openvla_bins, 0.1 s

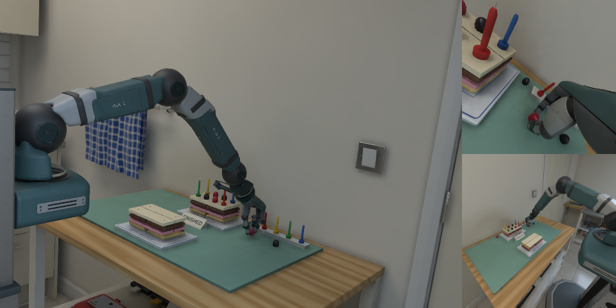R 69 250 1578, -9 98 19, 77 -5 63, 7, tips 15 31 124, 15 61 126, 7 44 71. Base. Camera 572, 10 -98 -19

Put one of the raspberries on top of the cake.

119 118 123 128 126 128 8 128 128 128 128 128 128 128 128 128 128 128 128
